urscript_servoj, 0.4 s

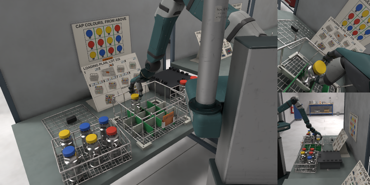R joints -46 50 109 -17 6, 433 418 903, -4 6 -100, 75 66 1, 48, tips 16 15 124, 24 79 125, 6 77 125. Torso joints 757. Base. Camera -559 307 1443, 88 9 -46, 7 -100 -6
servoj([-0.8086, 0.8801, 1.9071, -0.3038, 0.1067])
rq_move(126)
set_thumb([0.016, 0.015, 0.124])
set_index([0.024, 0.079, 0.125])
set_middle([0.006, 0.077, 0.125])
set_torso([0.757])
set_base([0.000, 0.000, 0.0000])

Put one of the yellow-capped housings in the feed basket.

servoj([-0.8109, 0.8321, 1.9136, -0.2605, 0.1073])
rq_move(108)
set_thumb([0.015, 0.015, 0.124])
set_middle([0.006, 0.092, 0.125])
set_base([0.000, 0.000, -0.0001])
